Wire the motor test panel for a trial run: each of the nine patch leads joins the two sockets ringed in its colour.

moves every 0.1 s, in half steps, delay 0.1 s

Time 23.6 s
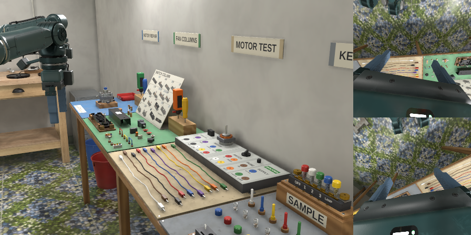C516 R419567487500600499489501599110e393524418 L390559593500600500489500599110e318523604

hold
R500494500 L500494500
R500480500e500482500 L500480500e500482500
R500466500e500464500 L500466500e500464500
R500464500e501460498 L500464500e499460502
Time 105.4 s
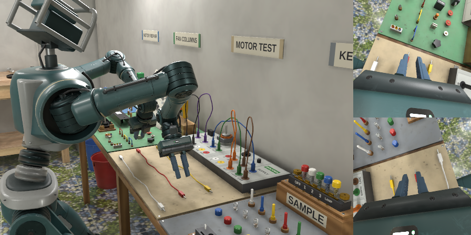C516 R503631525526579444408503462022e501544497 L456629631474578557588494548022e434550651

R496512500483496498500 L497514496509510516500
R498514499490498497500 L498514499506506510500e517504484
R500514500495500497500 L500514500503504504500
R500510500 L500508500
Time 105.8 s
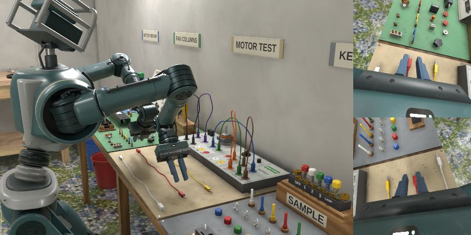C516 R502633524529572436409500460022e501547502 L455632631470571564591500542022e438551648

L500504500
hold
hold
R500516500499498502500 L500516500
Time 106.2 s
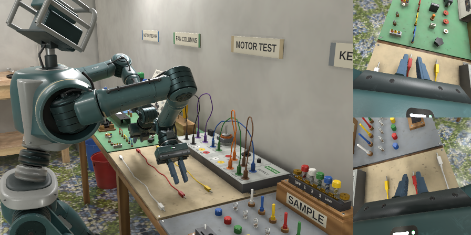C516 R502634524529571436408501460022e501548503 L456633631471571564591500542022e439552647

R500532500 L500534500
R500536500e501520514 L500538500
R500532500 L500532500
R497526501 L500526500
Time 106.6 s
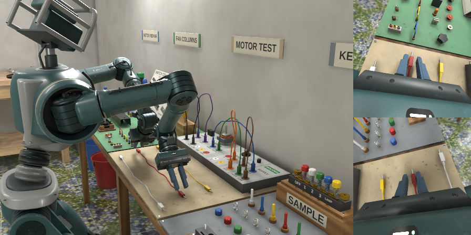C516 R502641524529571435409500459022e501551505 L456639631471571564591500542022e440556646

R498520499 L500524500
R500516500 L500518500
R500512500e504516493 L500512500
hold
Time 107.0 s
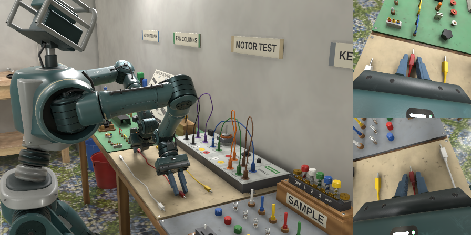C516 R502645524529571435409500459022e501555507 L455644631471571565591500542022e441559646

hold
R500502500499500502478 L500502500497500501478
hold
hold
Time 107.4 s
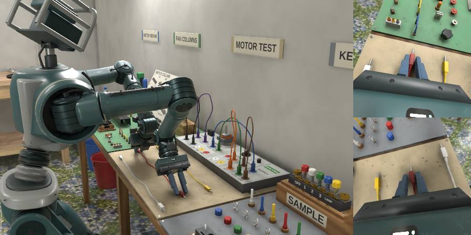C516 R502645525529571435409499459017e502556506 L456644631471571564591500542012e441559646

hold
R498498499 L498498499500498500500
R498478499503502499500 L498478499498498499500
R499452502508506498500 L501452498496498495500
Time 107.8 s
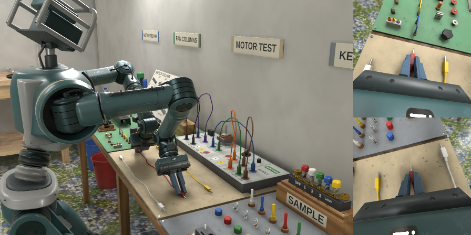C516 R502644524528571435409499459011e502556506 L456644631470571564591500542011e441559646

R503438506521514495500 L507438499485492485500
R510438510534522491500 L513438500476488476500
R518446514542528488500 L522446501470486471500e434458547
R524456519545532488500 L531456501469486470500e434470544
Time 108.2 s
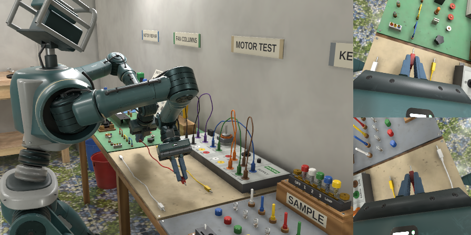C516 R504630527525583450404514476011e501545491 L459629631479585549586493550011e429548656

R531464528545532488500 L540464501469484470500e438486540
R534472534545530488500 L547474500467484469500e444498534
R537482538546530486500 L553482499468486467500
R537488540546532486500 L556488496468486467500
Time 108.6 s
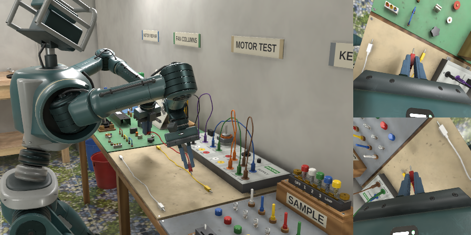C516 R510624533524593472403525503011e500542480 L467623631494596527579488561011e419547662

R542494545547532489500 L562496494467484469500
R546500549547530489500e499514477 L567500493467484469500
R553502558546530486500 L573500491468486467500
R559500568546530486500 L579500488468486467500
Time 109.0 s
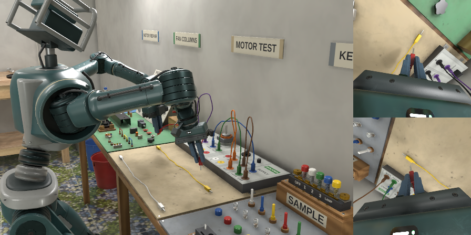C516 R520623543530595499411528535011e499545473 L482622629516599503567487573011e412551666

R562500580546532486500 L587502476468484467500
R559502590546532486500 L594502464468484467500e524526493
R552502598546530486500 L594502450468486467500e534524487
R545500599545528488500e511532547 L587500442469486468500
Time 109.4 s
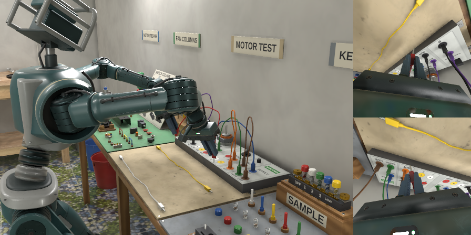C516 R533623561542588523426519564011e501551476 L501622623541590483555491583011e413557667

R533500592542526488500e510532550 L576500438472488472500
R526502584538524488500e507532551 L566502440475490475500
R528508571527518492500e504534552 L561510449481492481500
R534512563516512495500 L559512457487494486500
